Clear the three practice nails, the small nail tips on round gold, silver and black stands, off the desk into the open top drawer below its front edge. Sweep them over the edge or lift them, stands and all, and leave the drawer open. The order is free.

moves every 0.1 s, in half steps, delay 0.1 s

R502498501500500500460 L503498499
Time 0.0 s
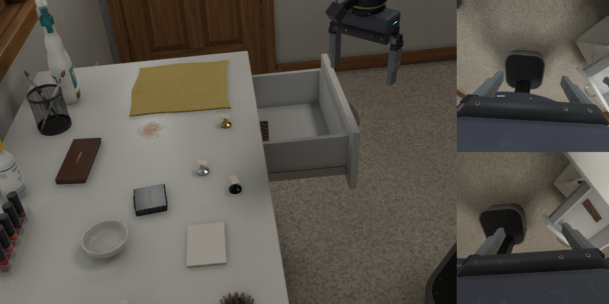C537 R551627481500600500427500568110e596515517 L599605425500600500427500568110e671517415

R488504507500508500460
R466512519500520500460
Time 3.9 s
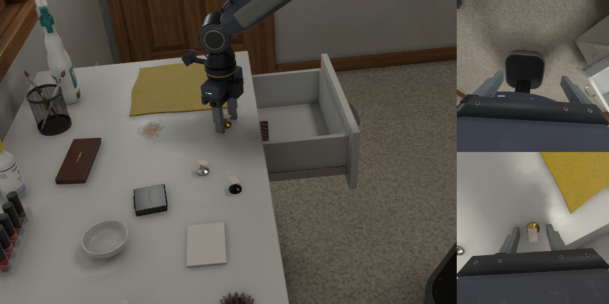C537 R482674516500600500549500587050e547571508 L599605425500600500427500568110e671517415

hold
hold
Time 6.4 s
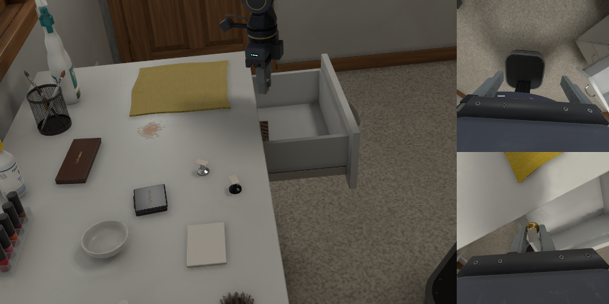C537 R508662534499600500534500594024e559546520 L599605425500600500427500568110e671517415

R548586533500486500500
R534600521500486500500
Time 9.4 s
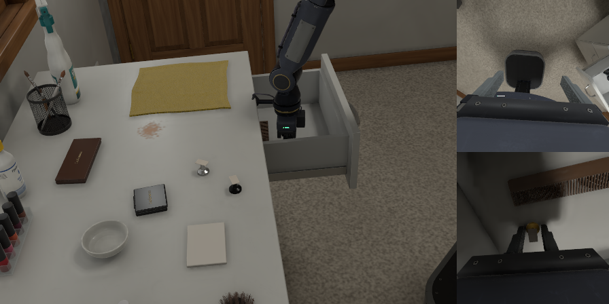C537 R519717542501600500514500599038e548585531 L599605425500600500427500568110e671517415

hold
hold
R502470501
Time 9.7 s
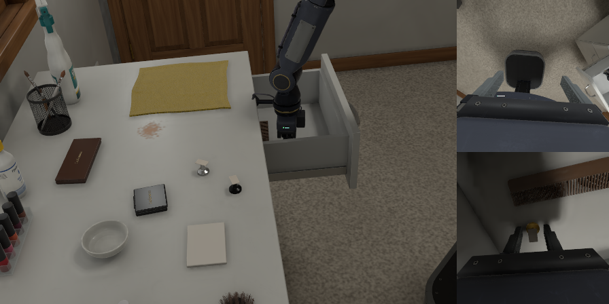C537 R519717542501600500514500599040e548585531 L599605425500600500427500568110e671517415

R502438501
R502406501499502502500
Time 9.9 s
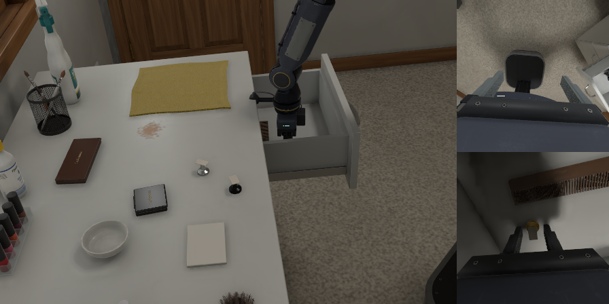C537 R520715542501600500514500599040e548584531 L599605425500600500427500568110e671517415

R504392500500506500500
R502380501500508500500
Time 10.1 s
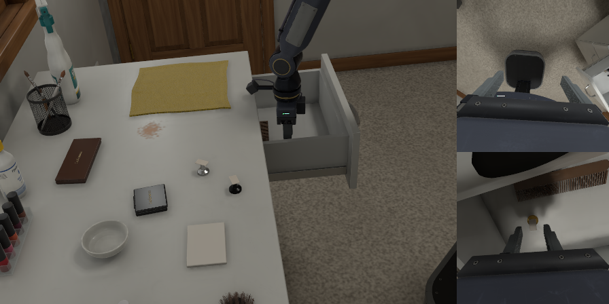C537 R520703542500600500515500599040e549576530 L599605425500600500427500568110e671517415

R501382498500508500510
R498382495500510500500
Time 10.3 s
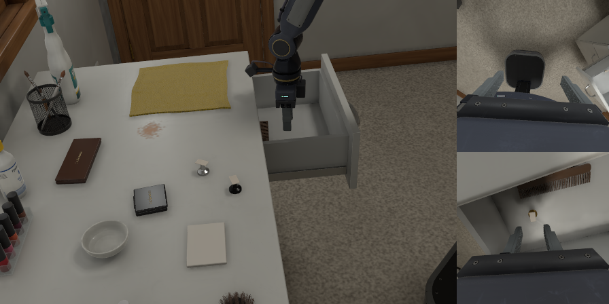C537 R520694542500600500517500599040e552565529 L599605425500600500427500568110e671517415

R492384485500510500500
R481392471500510500500
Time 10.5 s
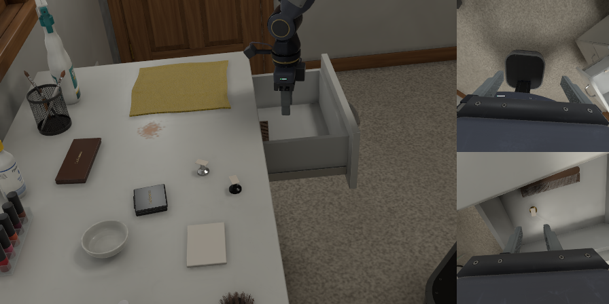C537 R519679541500600500521500598040e556555527 L599605425500600500427500568110e671517415

R469402455500510500500
R455420438500510500500
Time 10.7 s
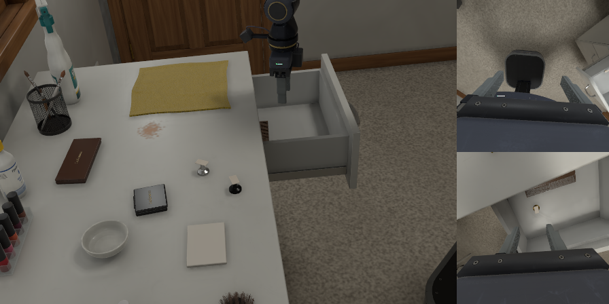C537 R517668537499600500525500597050e560547524 L599605425500600500427500568110e671517415

R444440423501510498500
R436462413500510500500
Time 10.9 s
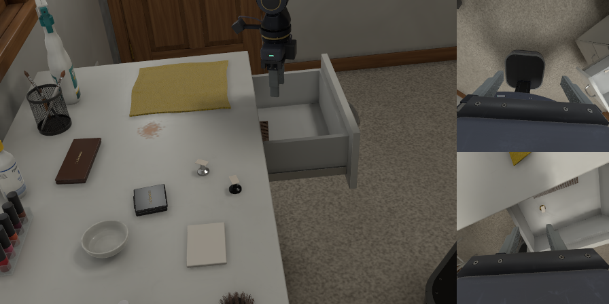C537 R511661531499600500528500596050e562543520 L599605425500600500427500568110e671517415

R433482409500508500500
R433494406500508500500
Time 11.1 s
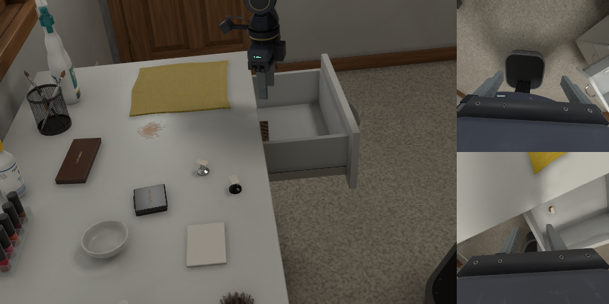C537 R505658522500600500532500595050e560543514 L599605425500600500427500568110e671517415

R433498406500510500500
R434500407499510502500
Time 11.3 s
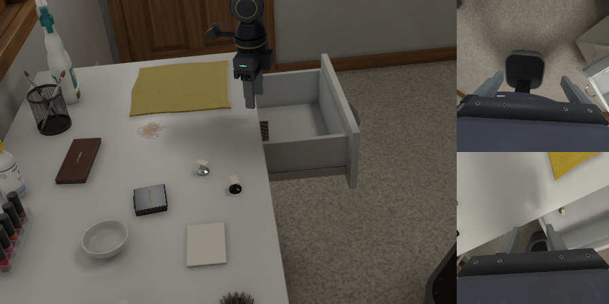C537 R499657514500600501533500594050e558546509 L599605425500600500427500568110e671517415

R432500404499510502500
R432502408500510500500
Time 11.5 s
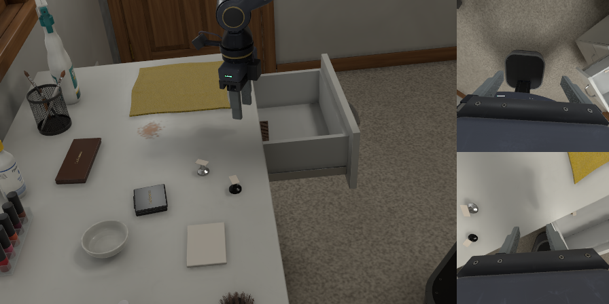C537 R490658502500600500538500593050e555551503 L599605425500600500427500568110e671517415

R431502405500510500500
R434502412499508502500
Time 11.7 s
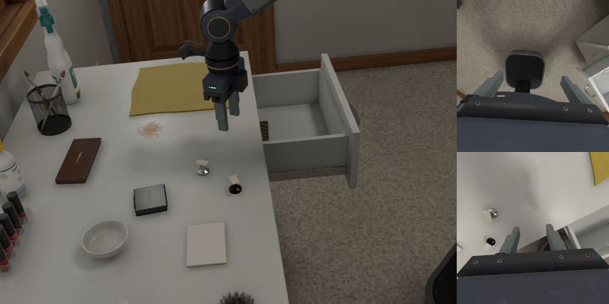C537 R485658495500600500540499591050e551558498 L599605425500600500427500568110e671517415

R439502416499508502500
R450506430499508502500
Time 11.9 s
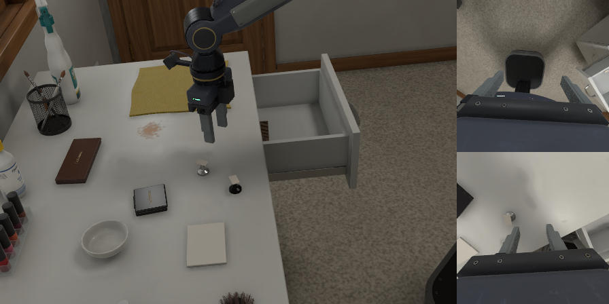C537 R476658484500600500544499590050e549566493 L599605425500600500427500568110e671517415

R463510448
R481508475
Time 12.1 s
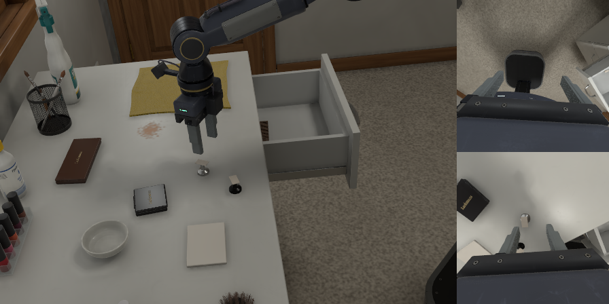C537 R471660477501600500546499589050e546578489 L599605425500600500427500568110e671517415

hold
hold
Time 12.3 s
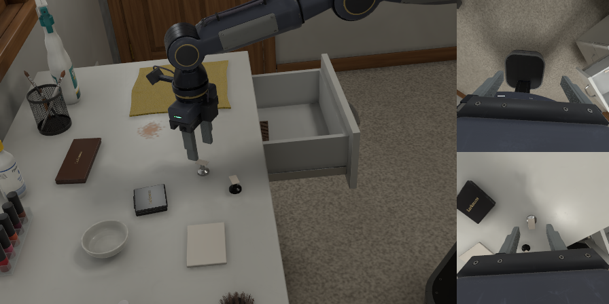C537 R469661475500600500547499589050e545586488 L599605425500600500427500568110e671517415

R503496499
hold
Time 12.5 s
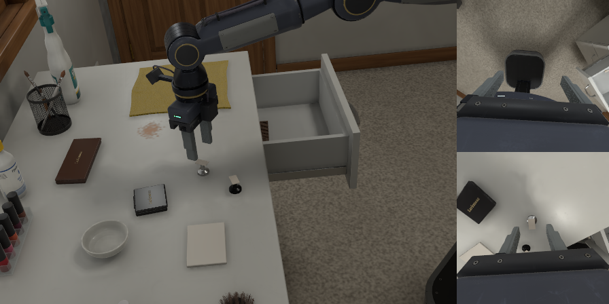C537 R469660475500600500546500589050e545587488 L599605425500600500427500568110e671517415

hold
hold
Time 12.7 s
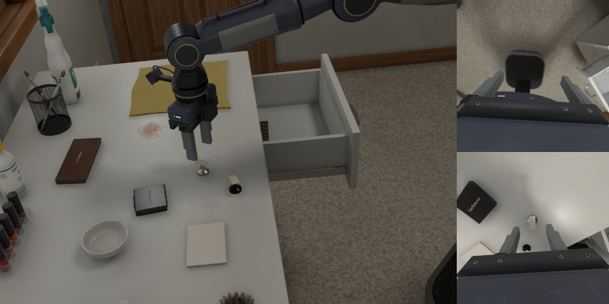C537 R469661475500600500546500589050e545587488 L599605425500600500427500568110e671517415

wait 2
R505496503
hold
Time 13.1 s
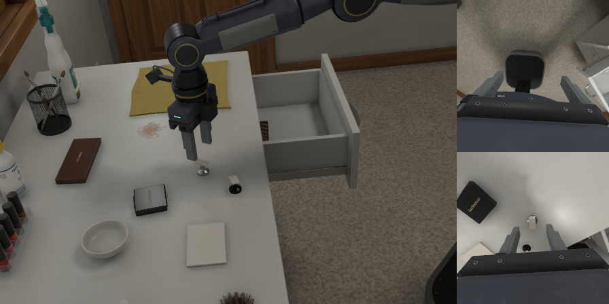C537 R469660475500600500546500589050e545587488 L599605425500600500427500568110e671517415

hold
hold
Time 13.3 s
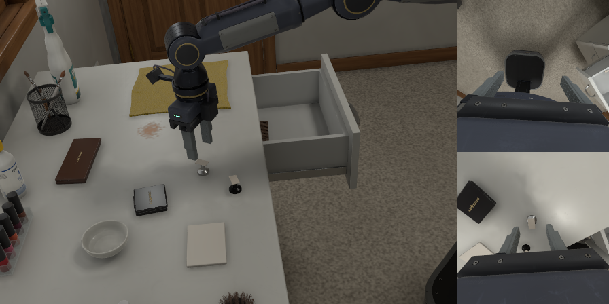C537 R469660475500600500546500589050e545586488 L599605425500600500427500568110e671517415

R504520497
R505542494
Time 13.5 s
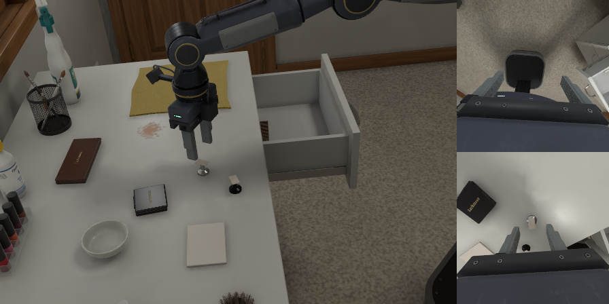C537 R469660475500600500546500589050e545586488 L599605425500600500427500568110e671517415

R507556495500502500500
R504548497
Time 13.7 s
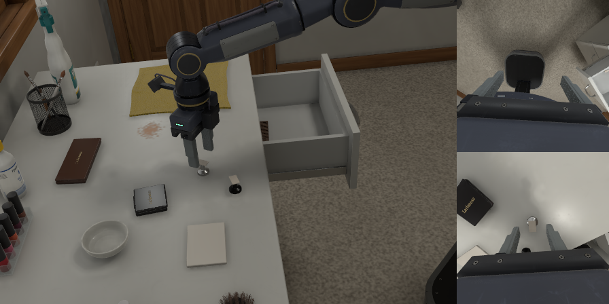C537 R470666474500600500546500589050e545590488 L599605425500600500427500568110e671517415

R504536500
R504526500
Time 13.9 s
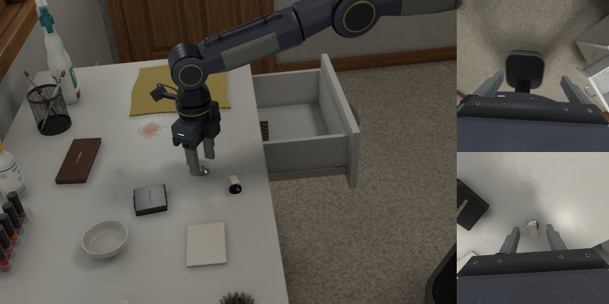C537 R470670474500600500547500588050e545594488 L599605425500600500427500568110e671517415

R504512500
hold
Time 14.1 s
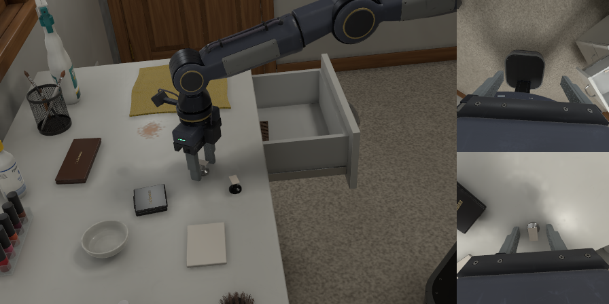C537 R470673474500600500547500588050e545598488 L599605425500600500427500568110e671517415

hold
hold
R504498502500500500469
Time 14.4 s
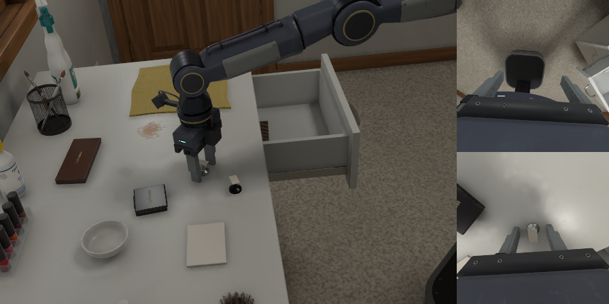C537 R470674474500600500547500588050e545599488 L599605425500600500427500568110e671517415

hold
hold
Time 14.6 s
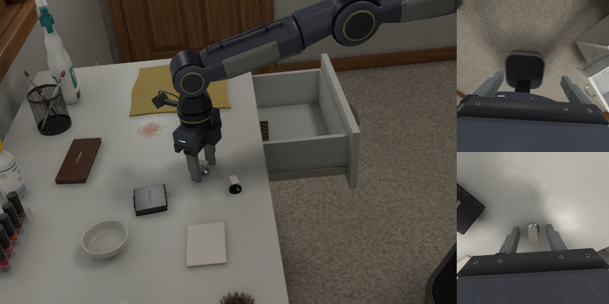C537 R470674474500600500547500588050e545599488 L599605425500600500427500568110e671517415

R504496500
hold
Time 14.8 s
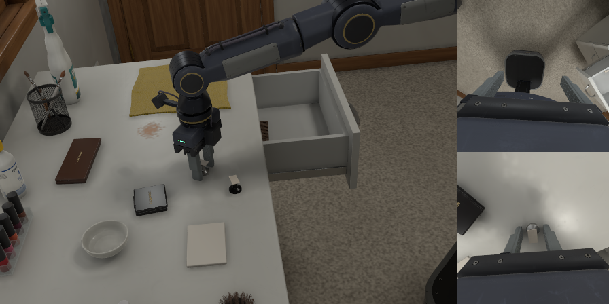C537 R470674474500600500547500588039e546600488 L599605425500600500427500568110e671517415

hold
R504484500499498502500
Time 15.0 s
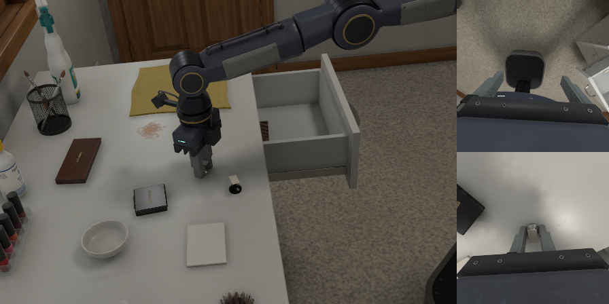C537 R470674474500600500547500588024e546601488 L599605425500600500427500568110e671517415

R505460503499496502500
R513438515500490500500
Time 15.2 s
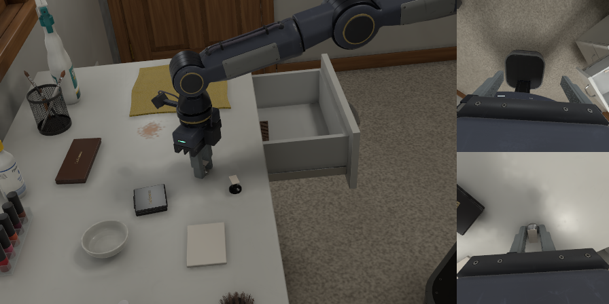C537 R470674474500600500547500588024e545599488 L599605425500600500427500568110e671517415

R524436537500480500500
R534444557500472500500
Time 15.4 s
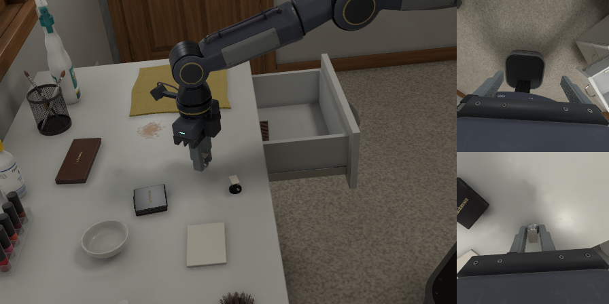C537 R470670474499600500545501589024e545588488 L599605425500600500427500568110e671517415

R547462577500466500500
R556484590501464498500
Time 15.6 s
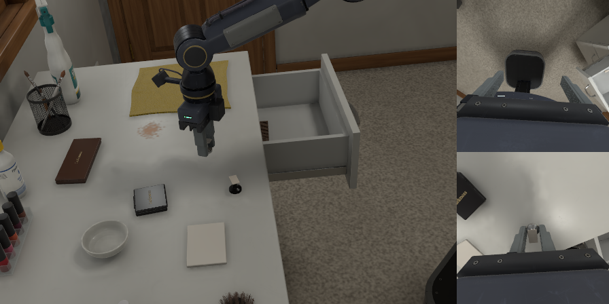C537 R473662480499600500535501594024e546575491 L599605425500600500427500568110e671517415

R559496598501462498500
R557496597500462500500
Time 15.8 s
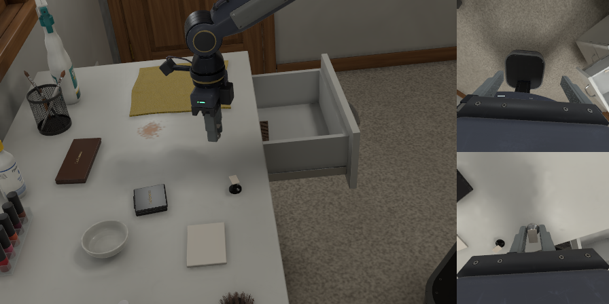C537 R478661489499600500523500597024e548566496 L599605425500600500427500568110e671517415

R557496597500464500500
R558498600503464499500
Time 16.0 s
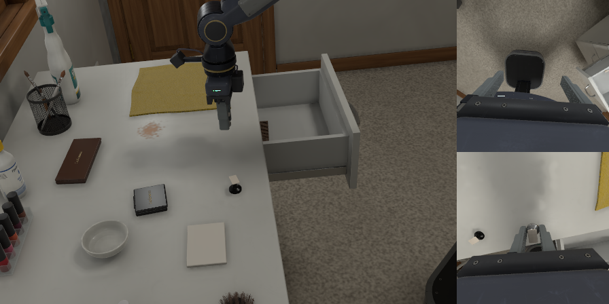C537 R484660499499600499510501600024e551559502 L599605425500600500427500568110e671517415

R559498601501462498500
R559498596500462500500
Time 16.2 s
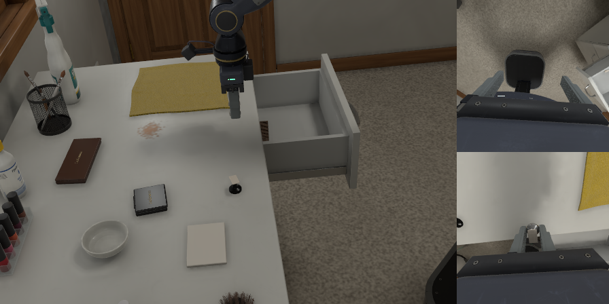C537 R489660509499600500497500600024e553554508 L599605425500600500427500568110e671517415

R563496594500462500500
R568498587500464500500
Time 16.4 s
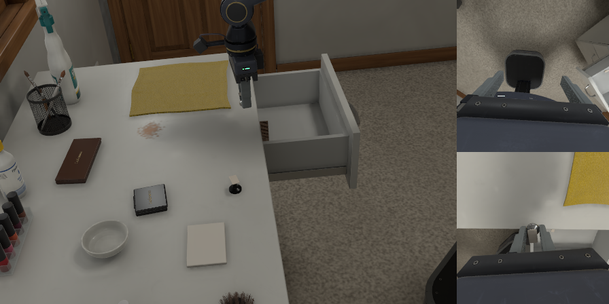C537 R494661517500600500486500599024e555551514 L599605425500600500427500568110e671517415

R575498582500464500500
R583500577500464500500
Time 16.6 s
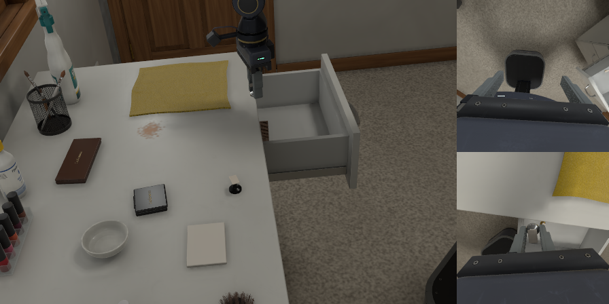C537 R500660526500600500473500596024e559547520 L599605425500600500427500568110e671517415

R585510571501462498500
R579530566501462498500
